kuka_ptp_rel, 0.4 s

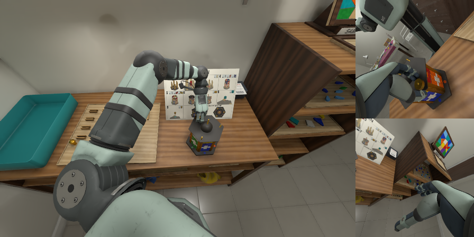R joints 169 53 58 123 79 -21 -25, 404 -252 422, 1 0 -100, 100 0 1, 81, tips 13 -10 103, 18 89 104, 3 90 105, -11 90 102. L joints 114 14 10 63 -39 -80 -109, 509 179 165, 0 -2 -100, 77 64 -1, 36, tips 13 -15 105, 20 -63 105, 5 -64 105, -8 -34 53. Torso joints 738. Base. Head 33 53. Camera 117 40 683, 51 33 -80, 55 -84 0

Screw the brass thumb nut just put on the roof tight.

L: PTP_REL {A1 0.19, A2 0.05, A3 0.08, A4 0.07, A5 0.01, A6 -0.14, A7 0.09}
L: GRIP(33.8)
L: SET_thumb({thumb_x -0.1, thumb_y -1.4, thumb_z 0.5})
L: SET_index({index_x 0.1, index_y 1.4, index_z -0.1})
L: SET_ring({ring_x 0.0, ring_y -0.3, ring_z 0.9})
